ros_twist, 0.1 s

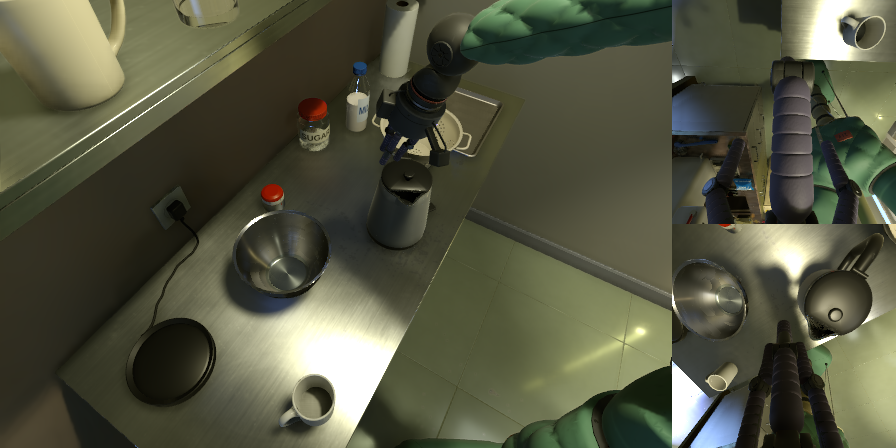R 389 -598 327, 24 -14 -96, -52 -86 0, 24. L 568 36 395, 0 0 -100, 0 -100 0, 102. Camera 476 -74 822, 2 -58 -82, -100 -4 1

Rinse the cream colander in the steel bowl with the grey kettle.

right_twist: {linear: {x: -0.183, y: -0.143, z: 0.004}, angular: {x: 0.03, y: -0.25, z: -0.18}}
right_gripper: {position: 0.024}
left_twist: {linear: {x: 0.000, y: 0.000, z: 0.000}, angular: {x: 0.00, y: 0.00, z: 0.00}}
left_gripper: {position: 0.102}
